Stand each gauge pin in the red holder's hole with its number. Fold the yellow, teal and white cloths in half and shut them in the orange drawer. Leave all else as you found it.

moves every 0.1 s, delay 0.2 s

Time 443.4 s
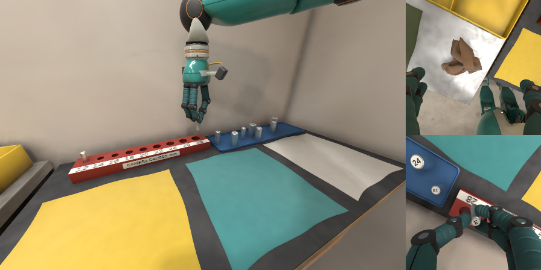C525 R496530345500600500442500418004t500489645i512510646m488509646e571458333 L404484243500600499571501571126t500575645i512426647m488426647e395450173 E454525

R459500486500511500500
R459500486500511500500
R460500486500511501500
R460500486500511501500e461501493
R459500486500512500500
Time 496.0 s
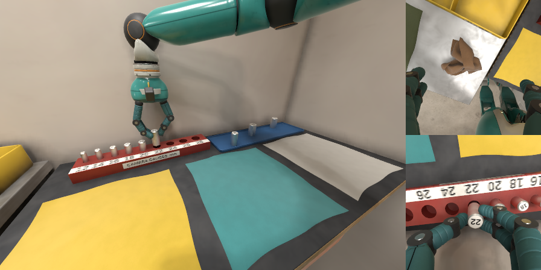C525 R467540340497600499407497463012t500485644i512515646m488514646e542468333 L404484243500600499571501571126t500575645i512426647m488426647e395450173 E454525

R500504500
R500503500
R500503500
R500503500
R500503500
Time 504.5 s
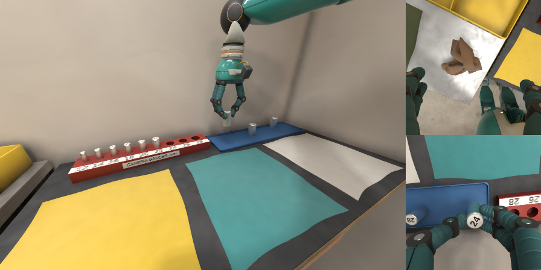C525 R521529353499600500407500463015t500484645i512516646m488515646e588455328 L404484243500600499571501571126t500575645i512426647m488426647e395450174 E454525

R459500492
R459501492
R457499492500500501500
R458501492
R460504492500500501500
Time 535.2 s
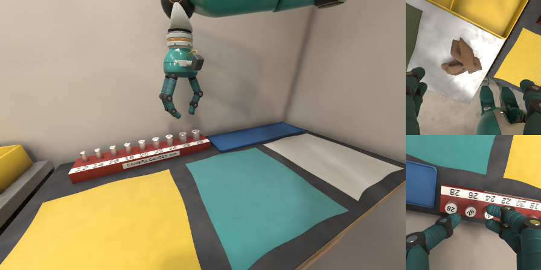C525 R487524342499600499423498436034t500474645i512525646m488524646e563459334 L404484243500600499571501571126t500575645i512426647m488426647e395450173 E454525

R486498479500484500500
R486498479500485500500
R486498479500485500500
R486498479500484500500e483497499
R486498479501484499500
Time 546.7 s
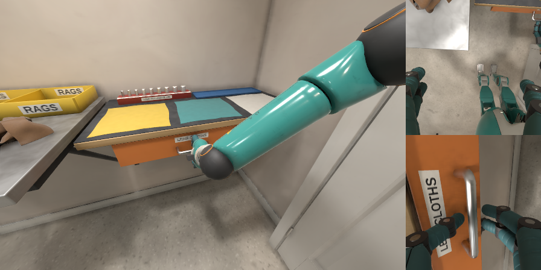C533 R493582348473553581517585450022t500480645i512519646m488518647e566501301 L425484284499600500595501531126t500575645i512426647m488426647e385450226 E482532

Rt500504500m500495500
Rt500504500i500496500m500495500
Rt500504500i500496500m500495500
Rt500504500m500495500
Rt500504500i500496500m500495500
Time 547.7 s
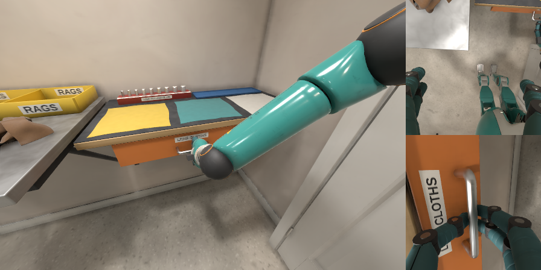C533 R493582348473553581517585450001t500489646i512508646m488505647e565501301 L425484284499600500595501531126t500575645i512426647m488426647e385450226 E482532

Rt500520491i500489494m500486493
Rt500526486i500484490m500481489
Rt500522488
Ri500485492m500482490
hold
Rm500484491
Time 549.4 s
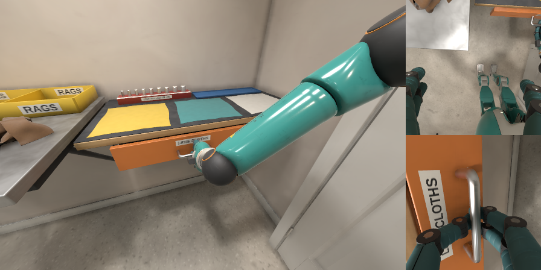C533 R495582344473552581517585450000t500497643i512502644m488501645e567502301 L425484284499600500595501531126t500575645i512426647m488426647e385450226 E482532

R501500494
Re498497501
hold
hold
R501500495
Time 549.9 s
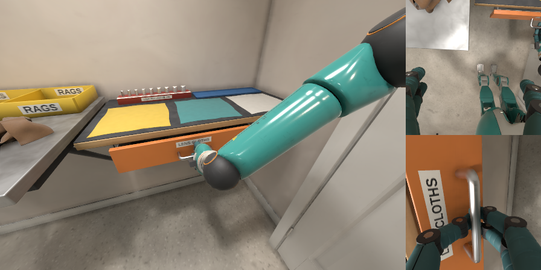C533 R495582342473552581517585450000t500497643i512502644m488501645e567502301 L425484284499600500595501531126t500575645i512426647m488426647e385450226 E482532

R502500492
R503500488
R504500485
R505500482
R506500481
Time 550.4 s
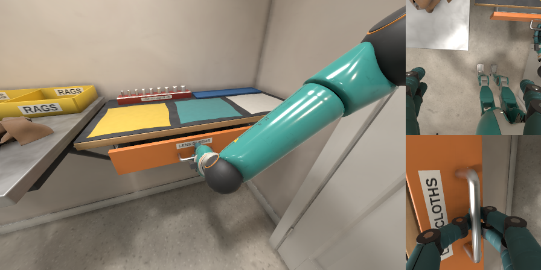C533 R496582340473552581517585450000t500497643i512502644m488501645e568502301 L425484284499600500595501531126t500575645i512426647m488426647e385450226 E482532

R506500480
R506500480
R506500480
R505500480
R505500480
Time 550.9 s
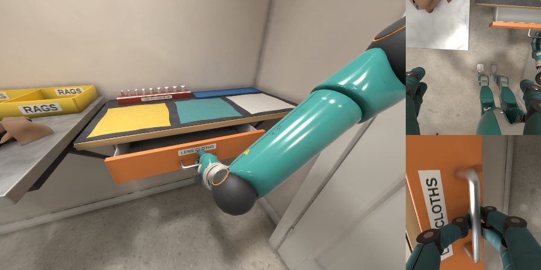C533 R499582330473552581517585450000t500497643i512502644m488501645e571503300 L425484284499600500595501531126t500575645i512426647m488426647e385450226 E482532

R506500480
R506500479
R505500480
R505500480e500503498
R505500480
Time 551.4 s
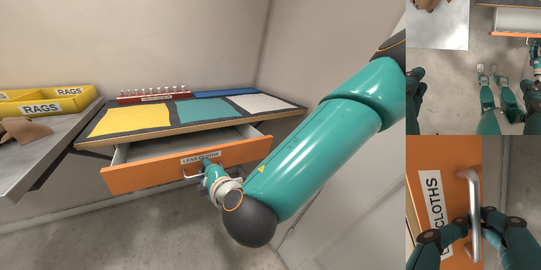C533 R502582322473552581517585450000t500497643i512502644m488501645e573506299 L425484284499600500595501531126t500575645i512426647m488426647e385450226 E482532

R505500480
R505500480
R505500482
R504500485
R502500489
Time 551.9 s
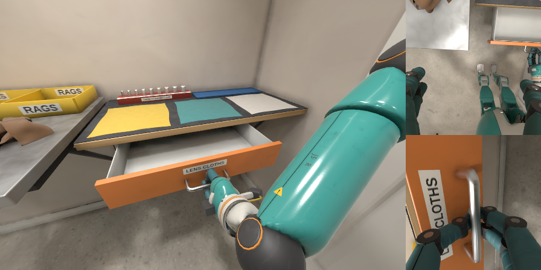C533 R506582311473552581517585450000t500497642i512502644m488501645e574508297 L425484284499600500595501531126t500575645i512426647m488426647e385450226 E482532

R501500492
hold
R500500497
hold
hold
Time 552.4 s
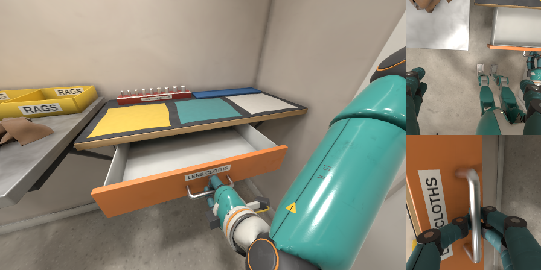C533 R507582307473552581517585450000t500497642i512502644m488501645e574510296 L425484284499600500595501531126t500575645i512426647m488426647e385450226 E482532

R500500497
R501500495
R501500493
R501500492
R502500492
R502500492
R501500493
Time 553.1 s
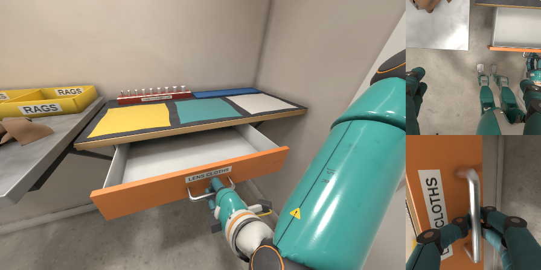C533 R508582305473552581517585450000t500497642i512502644m488501645e574511296 L425484284499600500595501531126t500575645i512426647m488426647e385450226 E482532

R501500493
R501500492
R501500492
R501500492
R501500492
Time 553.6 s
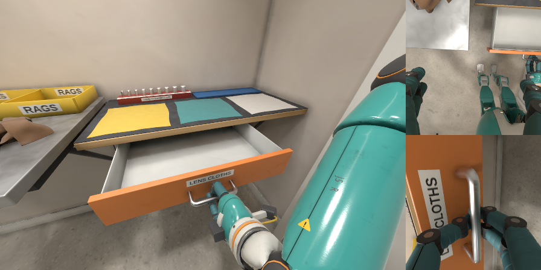C533 R509582302473552581517585450000t500497642i512502644m488501645e574512295 L425484284499600500595501531126t500575645i512426647m488426647e385450226 E482532

R501500492
R501500493
R501500493
R502500492
R502500492
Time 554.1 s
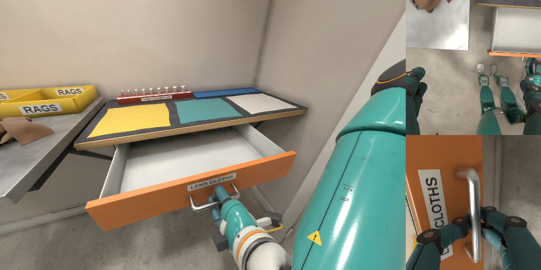C533 R510582299473552581517585450000t500497642i512502644m488501645e575513294 L425484284499600500595501531126t500575645i512426647m488426647e385450226 E482532

R501500492
R501500492
R501500492
R501500493
R501500493
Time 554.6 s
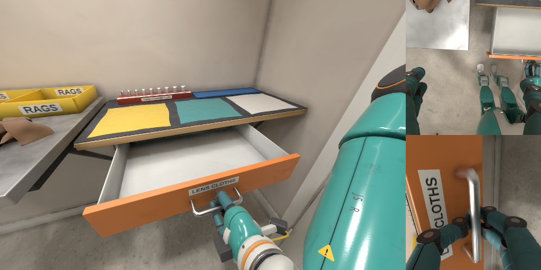C533 R511582296473552581517585450000t500497642i512502644m488501645e575515293 L425484284499600500595501531126t500575645i512426647m488426647e385450226 E482532

R501500492e497501500
R501500492
R501500492
R502500492
R502500492
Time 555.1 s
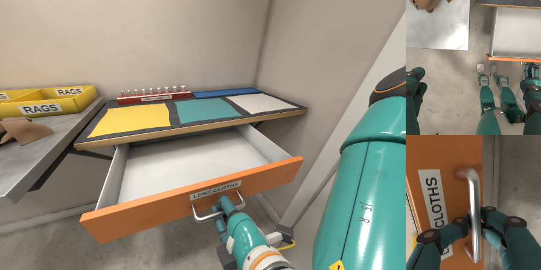C533 R512582293473552581517585450000t500497642i512502644m488501645e574516293 L425484284499600500595501531126t500575645i512426647m488426647e385450226 E482532

R501500493
R501500493
R501500492
R501500492
R501500493
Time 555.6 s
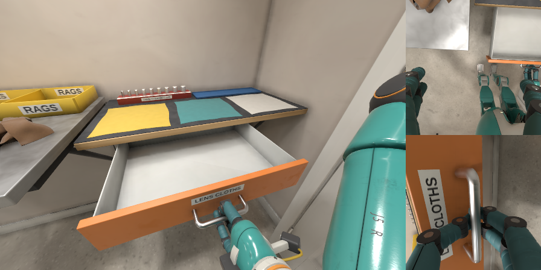C533 R513582291473552581517585450000t500497642i512502644m488501645e574517292 L425484284499600500595501531126t500575645i512426647m488426647e385450226 E482532

R501500493
R502500492
R502500492
R501500492
R501500493
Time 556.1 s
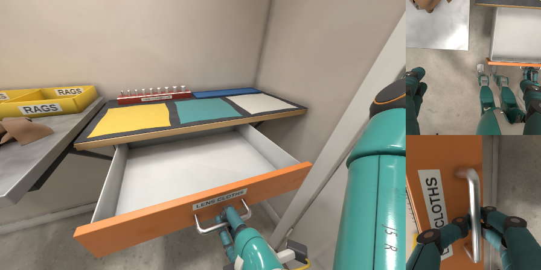C533 R514582288473552581517585450000t500497642i512502644m488501645e574519291 L425484284499600500595501531126t500575645i512426647m488426647e385450226 E482532

R501500495
R500500497
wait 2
Rt500511494i500493496m500492495
Rt500500501i500501501m500502500
Rt500490502i500509502m500511501
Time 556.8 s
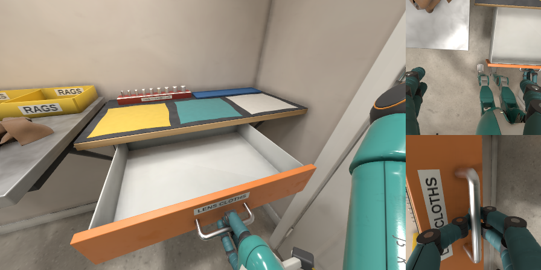C533 R515582285473552581517585450000t500497642i512502644m488501645e574520290 L425484284499600500595501531126t500575645i512426647m488426647e385450226 E482532

Rt500482502i500517502m500518501
Rt500478502i500521502m500521502
Ri500517501m500517501
hold
Rt500494501
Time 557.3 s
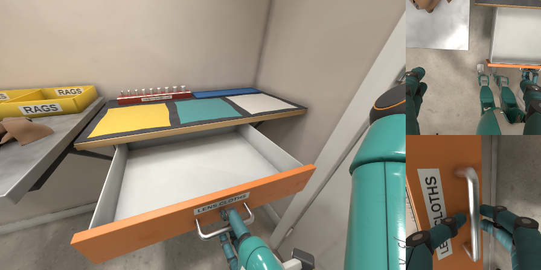C533 R515582285473553581517585450023t500479645i512519647m488519646e574520290 L425484284499600500595501531126t500575645i512426647m488426647e385450226 E482532

Rt500494501i500502500
Rt500494501
Rt500493501
Rt500493501
hold
Rt500494501
hold
R500499500499500500500t500490501i500505500m500505500 L500501501t500495500i500505500m500505500
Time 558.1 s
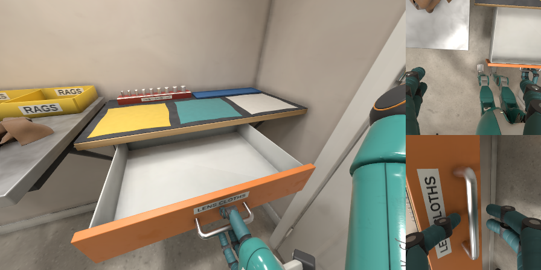C533 R515582285473553581517585450036t500473645i512526647m488526646e574520290 L425484284499600500595501531126t500575645i512426647m488426647e385450226 E482532

R501496496497500499500t500489501 L500503502500497500500t500488500i500512500m500512500
R503492492495500498500t500490501 L500506503500494500500t500488500i500512500m500512500e500496499
R504488488492500497500t500493500 L500509504500492500500t500490500i500511500m500511500e500494498
R504486487490500497500t500502500 L501511505500490500500t500493500i500511500m500511500e501498500
R503488493488500496500t500505500 L501513506500488500500t500494500i500511500m500511500
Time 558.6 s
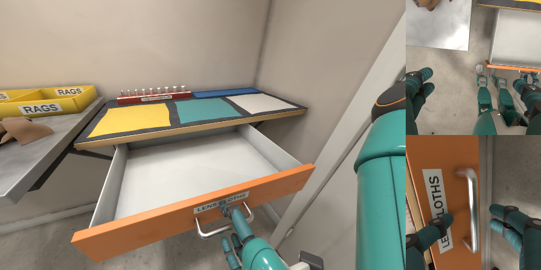C533 R516580282474558577519581445051t500463646i512530647m488530647e575519291 L425486285499600500593501537109t500564646i512438647m488438647e385450226 E482532

R502492498486500495500t500506500 L501515508500487500500t500495500i500511500m500511500
R501494500485500495500 L501517508500487500500t500494500i500511500m500511500
R500492501485500496500 L501515507500486500500t500493500i500511500m500511500
R500491502486500496500 L501514507500486500500t500492500i500511500m500511500
R500491503486501495500 L501515507500486500500t500491500i500512500m500512500
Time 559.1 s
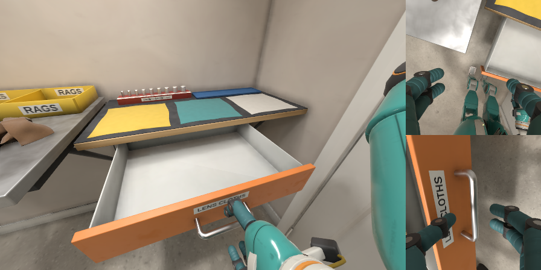C532 R511574281481577561524564427047t500467646i512531647m488531647e573510296 L419493293499600499583501556084t500555646i512453647m488453647e379450232 E482532

R499490503485500495500 L500515507500487500500t500491500i500511500m500511500
R499490504485500495500 L500515507500487500500t500491500i500505500m500505500
R498488506486500495500 L501515508500487500500t500492500i500504500m500504500
R496485508486500496500 L501515508500486500500t500489500
R495480510485500496500 L501515507501486500500t500496499i500506499m500505499
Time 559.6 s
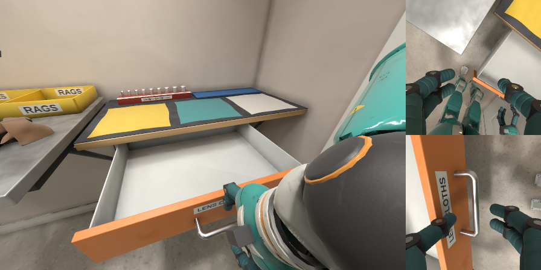C532 R511569282488592537528539412046t500468646i512531647m488531647e578497301 L420501297500600499565501576058t500542646i512467647m488467647e380453235 E482532

R493476513485500495500 L501515507501487500500t500485497i500514497m500514497
R489474515487501496500 L501515507500487500500t500497499i500502499m500502499
R485475518489501496500 L501515507500486500500t500498500i500497500m500497500
R481477520491500497500 L500515507500486500500
R477479521494500499500 L500515507500487500500m500496501
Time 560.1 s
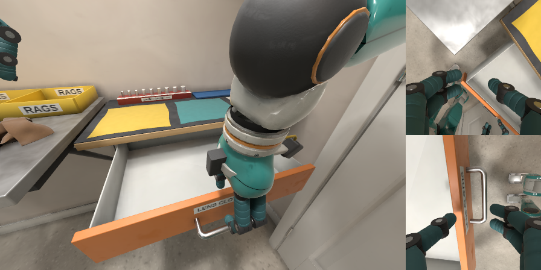C532 R507556289496599513530513405046t500468646i512531647m488531647e578482305 L421509301500600500543500590037t500530644i512475645m488475645e381457238 E482532

R476480521497500499500 L501515507500487500500i500498501
R476480521497500499500 L501514507500486500500
R476480522497500499500 L501515507500486500500
R477481522497500499500 L501515507500487500500
R476484523498500499500 L500515507500487500500
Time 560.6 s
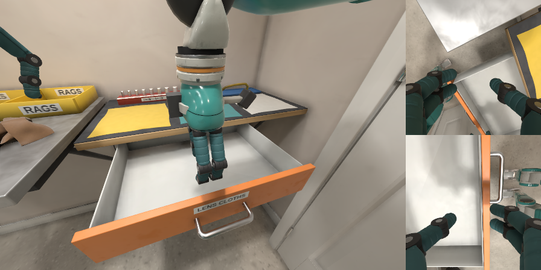C532 R494545300499600503530503405046t500468646i512531647m488531647e569474308 L421517305500600500518500598045t500532645i512469647m488469646e383461241 E482532

R475487524499500500500 L501515508500487500500
R475490525 L501515507500487500500
R476491526500500500500 L501514507500486500500
R475492526e472494499 L501515507501486500500
R475492526 L500515507501487500500
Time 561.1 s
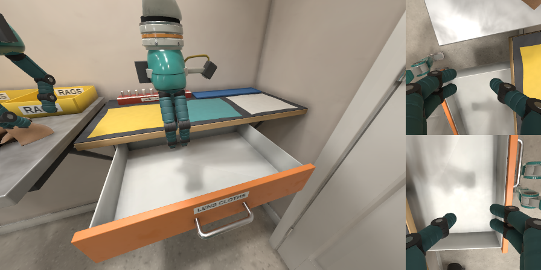C532 R481537314500600500530500405046t500468646i512531647m488531647e557471308 L421526309500600499493501600045t500532645i512469647m488469647e385465244 E482532

R479493522 L500513506500489500500
R483494517 L501509505500491500500
R489497512 L501506503500494500500
R493498508 L500504502500496500500
hold
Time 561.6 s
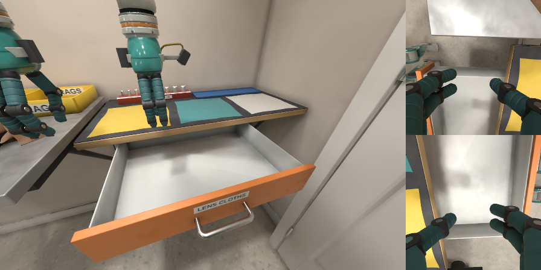C533 R474535322500600499532499405046t500468646i512531647m488531647e548470305 L427534308500600500470500595045t500532645i512469647m488469647e393470241 E482532

R499500501 L500501500
R500500500
hold
B501500500
B508500500
B520499500
B534499500
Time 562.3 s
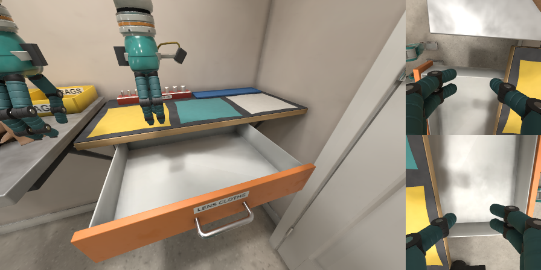C533 R473534324500600500532500405046t500468646i512531647m488531647e545470305 L427534308500600500468500595045t500532645i512469647m488469647e393470242 E482532

B545499500
B554499500
B559498500
B561498500
B560498501
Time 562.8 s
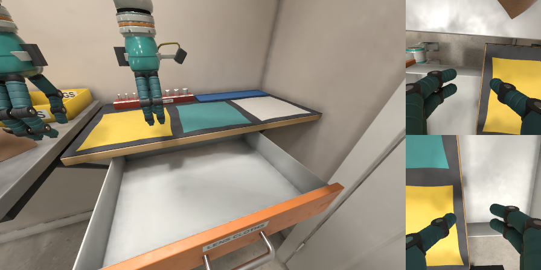C532 R472532325500600500531500405046t500468646i512531647m488531647e543468309 L426532310500600500469500595045t500532645i512469647m488469647e390468247 E482532

B555499501
B548499500
B538499500
B526499500
B513500500
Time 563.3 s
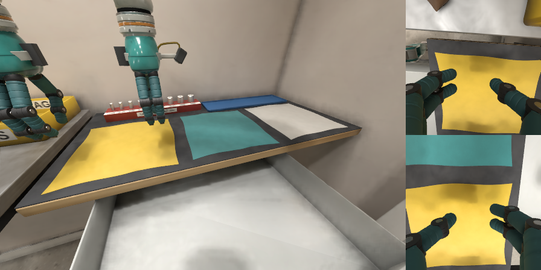C532 R471531327500600500531500405046t500468646i512531647m488531647e543466306 L424531312500600500469500595045t500532645i512469647m488469647e390467245 E482532

hold
hold
hold
hold
hold
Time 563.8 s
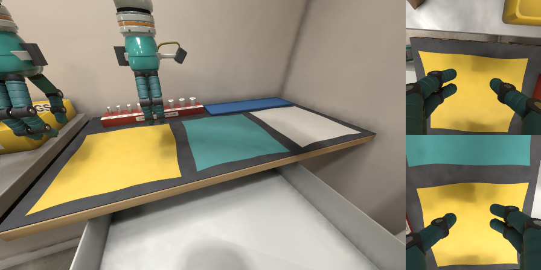C532 R470533327500600500531500405046t500468646i512531647m488531647e542469307 L424533312500600500469500595045t500532645i512469647m488469647e389469246 E482532

hold
hold
hold
hold
hold
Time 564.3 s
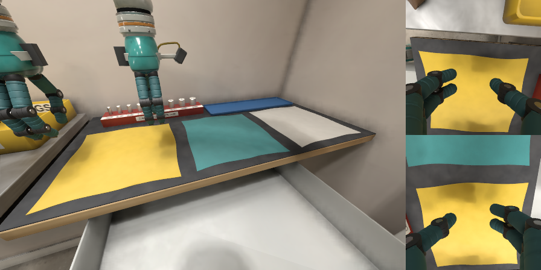C532 R470533327500600500531500405046t500468646i512531647m488531647e542469307 L424533312500600500469500595045t500532645i512469647m488469647e389469246 E482532

E508508
E525525
E540540
E539540
hold
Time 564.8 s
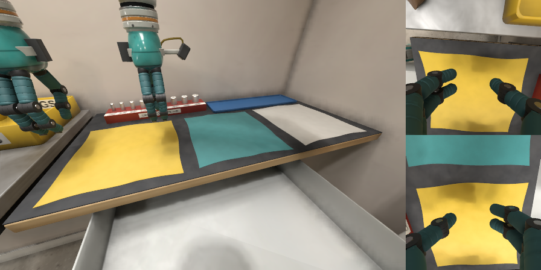C533 R472533328500600500529500404046t500468646i512531647m488531647e544468306 L425533314500600500471500596045t500532645i512469647m488469647e390469248 E484534

hold
hold
hold
hold
hold
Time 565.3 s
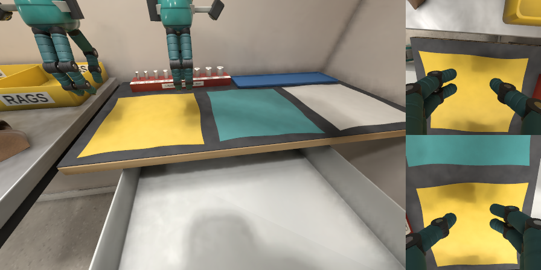C542 R485531327500600500514500401046t500468646i512531647m488531647e552467295 L437531320500600500486500599045t500532645i512469647m488469647e391467261 E492542

hold
R501504500 L501504500
R501508500 L501508500
R502513500 L502513500
R503515501 L503515501
R504518501 L503518501
R504521501 L503520501
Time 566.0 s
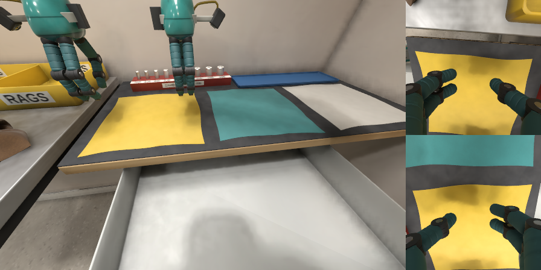C542 R486534327500600500514500401046t500468646i512531647m488531647e553469295 L437534320500600500486500599045t500532645i512469647m488469647e392469262 E492542

R503522501500501500500 L503522500
R502521500 L503521500
R501518500 L501518500
R501514500 L500514500
R500510500 L500511500
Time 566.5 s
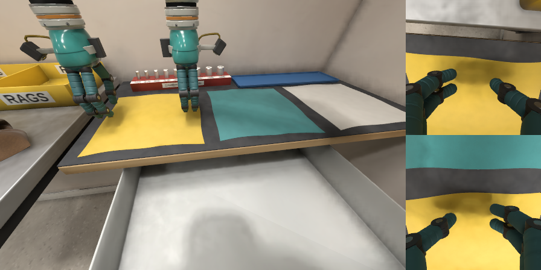C542 R487546327500600500513500401046t500468646i512531647m488531647e554475294 L439546321500600500486500599045t500532645i512469647m488469647e394475263 E492542

R500507500 L500507500
L500503500
hold
hold
hold
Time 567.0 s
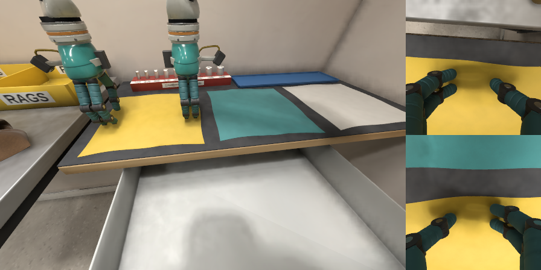C542 R487550327500600500513500401046t500468646i512531647m488531647e553478294 L439550321500600500486500599045t500532645i512469647m488469647e394477263 E492542

R500501500 L500501500
R500503500 L500503500
R500503500 L500503500
R500503500 L500503500
R500503500 L500503500
L500504500
R500503500
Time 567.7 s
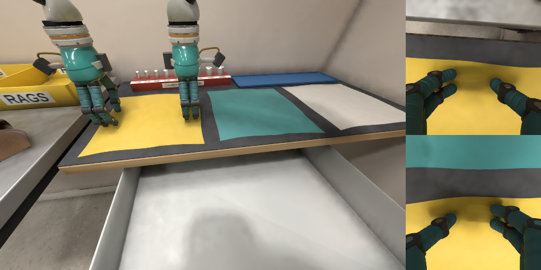C542 R487551328500600500513500401046t500468646i512531647m488531647e553478294 L439552321500600500486500599045t500532645i512469647m488469647e394478263 E492542

Rt500501499 L500504501
hold
Ri500501500m500501500
R500503501
Lt500501501
Rt500503501i500497501m500497501 Lt500497500i500504500m500504500
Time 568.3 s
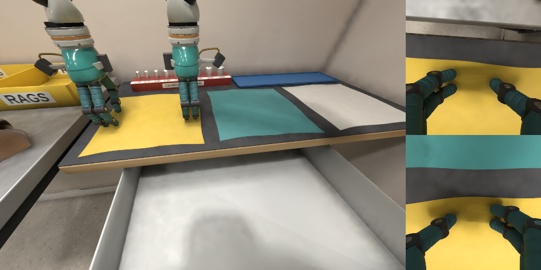C542 R487551328500600500513500401045t500468645i512530646m488530646e553479294 L439552321500600500486501599045t500531645i512469646m488469647e395478263 E492542

R500503500499500500500t500504501i500496501m500496501 L500503500500500500500t500496500m500505500
L500502500499500500500t500495500
R500503500t500505500i500495500m500494500 Li500504500m500505500
R500503500t500501500i500494500m500494500 Lt500495500i500505500m500505500
R500502500i500494500m500494500 Lt500495500m500505500
